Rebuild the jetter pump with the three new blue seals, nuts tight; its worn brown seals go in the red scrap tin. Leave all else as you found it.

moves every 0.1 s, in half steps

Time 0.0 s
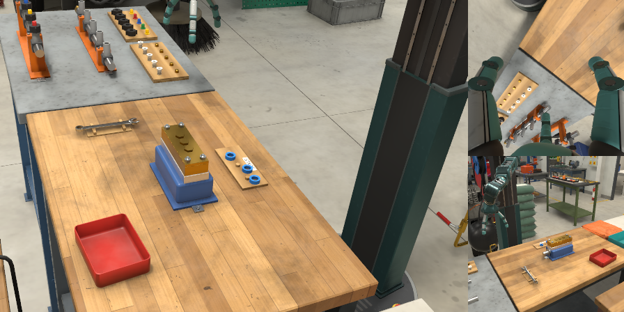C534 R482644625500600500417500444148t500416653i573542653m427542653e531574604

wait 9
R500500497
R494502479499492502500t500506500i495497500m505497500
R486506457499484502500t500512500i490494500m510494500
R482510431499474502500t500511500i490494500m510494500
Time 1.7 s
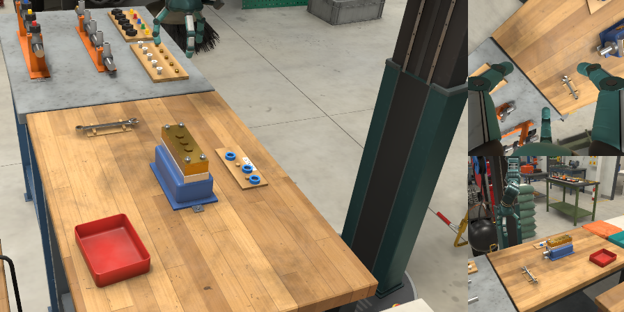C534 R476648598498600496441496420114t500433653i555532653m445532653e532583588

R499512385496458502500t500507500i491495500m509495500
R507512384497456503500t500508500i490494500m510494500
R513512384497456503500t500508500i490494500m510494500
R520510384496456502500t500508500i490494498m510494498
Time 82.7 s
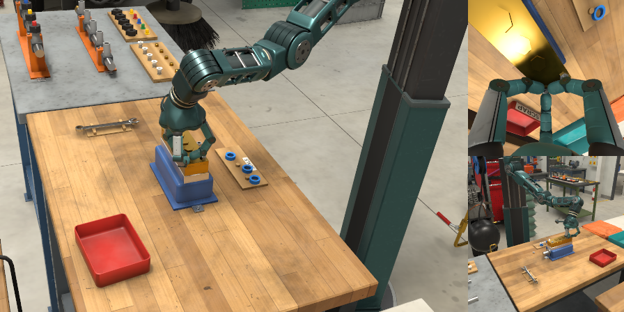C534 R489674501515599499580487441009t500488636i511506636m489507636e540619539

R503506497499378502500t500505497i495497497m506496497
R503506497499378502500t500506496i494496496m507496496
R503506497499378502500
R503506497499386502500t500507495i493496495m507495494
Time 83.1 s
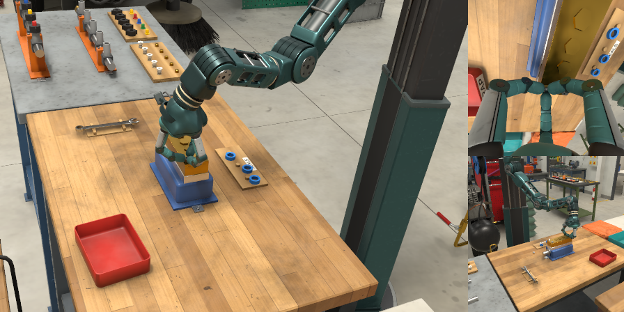C534 R489674501511599510596487526008t500488636i511506636m489506636e544630546

R503506497499428502500
Rt500508495i492495495m509495494
R501504498499494502500t500508494i491494494m509494493
hold
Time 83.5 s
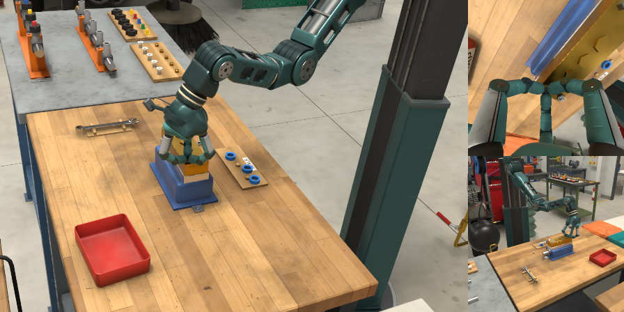C534 R489674501506599513583488554008t500488636i511506635m489506636e545632548

Rt500509493i490494493m510493492
Rt500507495i492495495m508495494
Rt500502498i497498498m503498498
R501504498500504500500t500499500i501500500m499500500
R501506498500522500500t500498500i501501500m499501500
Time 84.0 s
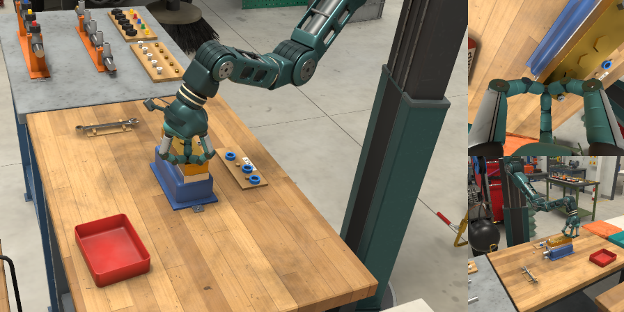C534 R489674501507599512584487553008t500487636i511506635m489506636e545632548

R501504498500544500500t500498500i502501500m498501500
R500504500500576500500t500498500i502501500m498501500
R500502500500604503500i502501500
R500500500500616503500t500499500
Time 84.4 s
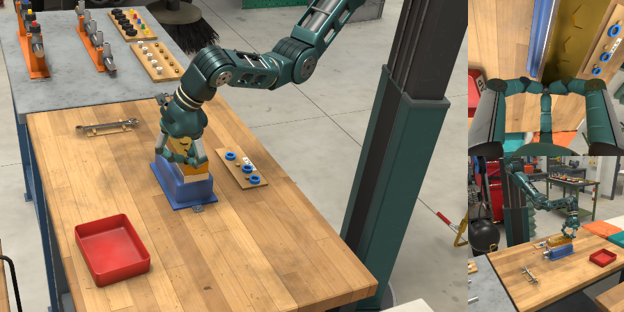C534 R489675501513599507599487502013t500485636i513508635m487507636e544628544

R500500500500618500500
R500500500500618500500i499500500
R499500502502618501500t500499501
R500502500500618500500i500500501
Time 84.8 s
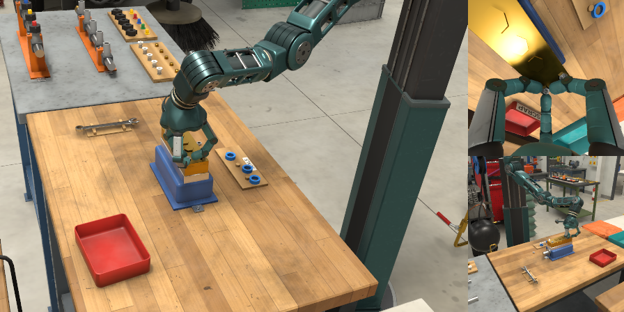C534 R489675501514599495563488424014t500484636i513508635m487508636e538616538

R500502500500610500500t500500501
R499500502502568501500
R503502503501524498500
hold
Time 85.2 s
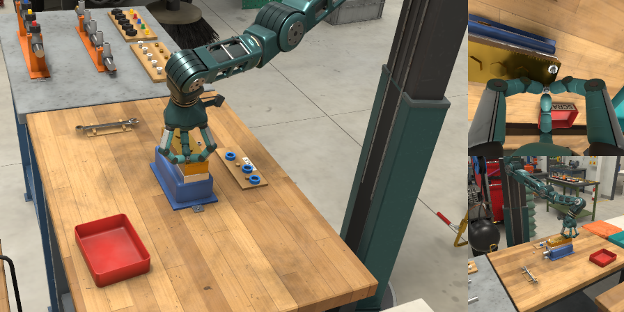C534 R489674501509599490516489402013t500486636i513508635m487508636e533606535

Rt500498501
Rt500502501i499499501m502499501
Rt500504501i497498501m504498501
R498506499499494502500
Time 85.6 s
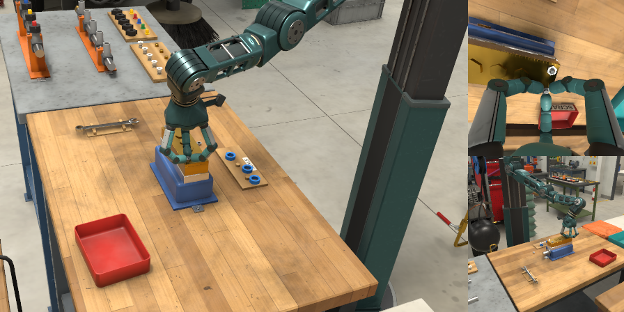C534 R489674501509599490516489402011t500487636i512507636m488507637e533606535

R498506499499476502500t500499500i496498500m499500500
R501506498498452499500t500501499i499500499m502499498
R500506497498420499500t500504497i496498497m506497496
R500504497498392499500
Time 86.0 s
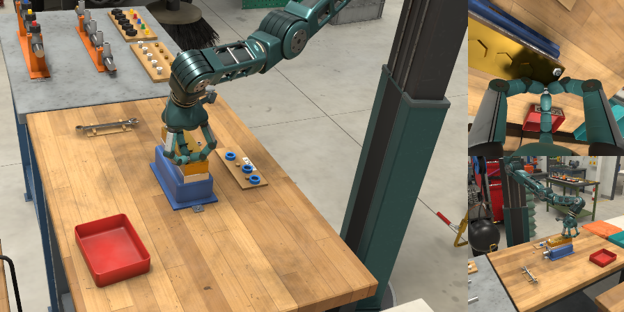C534 R489674501513599493548488413009t500487636i511506636m488507636e536613537

R501504496499380502500
R503504497499378502500t500505497i496497497
R503504497499378502500t500506497i495497497m506496496
R503506497499378502500
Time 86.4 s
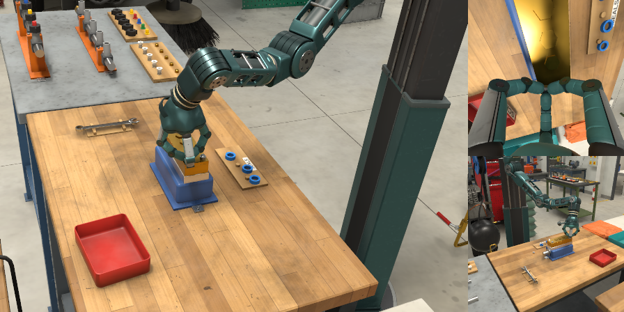C534 R489674501514599505597487482008t500487637i510506636m489506636e543626542

R503506497499378502500t500507496i494496496m507495495
R503504497499386502500
R501504498499428502500t500508495i492495495m508495494
hold
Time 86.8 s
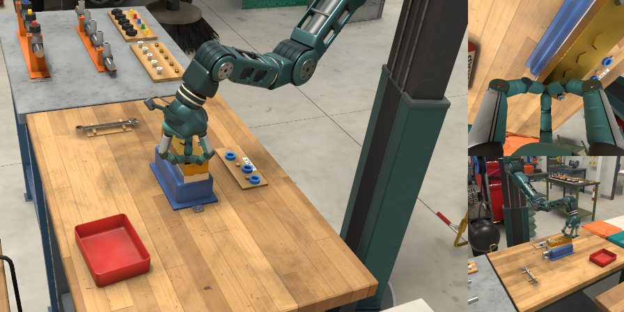C534 R489674501507599513584487552008t500487637i511506636m489506636e545632548

R501506498499494502500t500509494i491494494m509494493
Rm510493493
Rt500507495i492495495m508495495
R501506498500500500500t500503498i497498498m503498498
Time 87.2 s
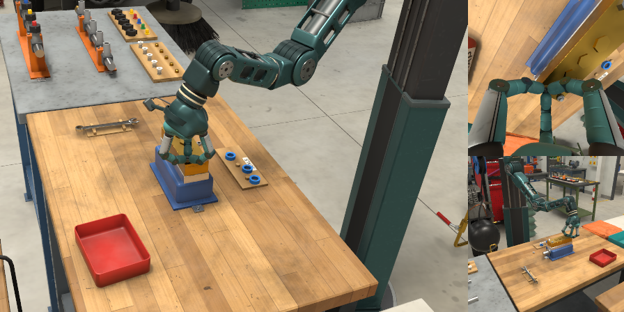C534 R489674501507599512583488554008t500488637i511506636m489506636e545632548

R501506498500504500500t500499500i501500500m499500500
R501506498500524500500t500498500i501501500m499501500
R501504498502548501500t500497500i502501500m498501500
R501504498502578501500i502501500m497502500
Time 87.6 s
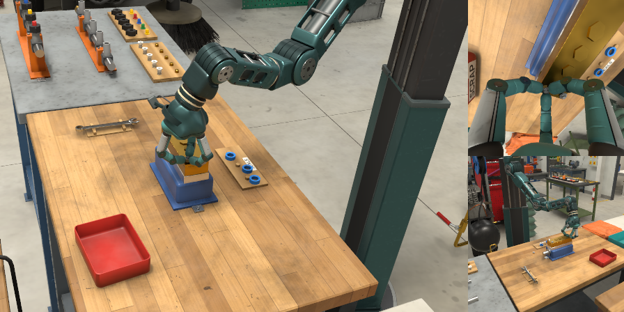C534 R489675501510599511594487530012t500485636i512507635m488507636e545631547

R500502500499604502500t500498500i502501500m498501500
R499500502499616502500
R499500502502618501500
R500500500502618501500t500499501
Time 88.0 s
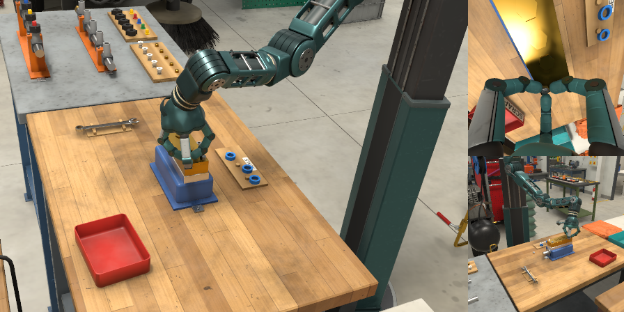C534 R489675501514599500584487448015t500484636i513508635m487508636e542623541

R498500499500618500500
R498502499500618500500i500500501
R499502502502610501500t500500501
R500502503502568501500
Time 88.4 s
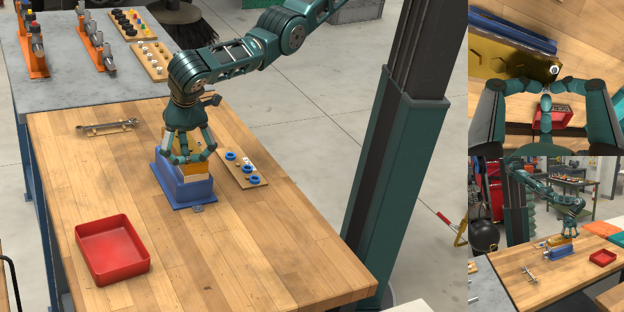C534 R489674501509599490519488403014t500485636i513508636m487508636e534608536

R505502504501524498500
hold
Rt500498501
R498506499t500502501i499499501m502499501
